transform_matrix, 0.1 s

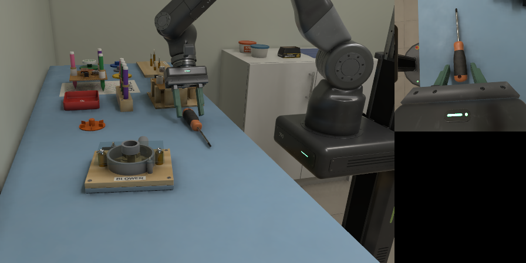R 447 -85 849, -2 50 -86, 100 3 0, 50. Base. Camera 682 799 1172, -26 -89 -38, -96 27 3
matrix: -0.023 1.000 -0.017 0.447 0.865 0.028 0.502 -0.085 0.502 -0.003 -0.865 0.849; gripper: 0.050
base: 0.000 0.000 0.000

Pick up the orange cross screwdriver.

matrix: -0.023 1.000 -0.015 0.447 0.865 0.027 0.500 -0.085 0.501 -0.002 -0.866 0.839
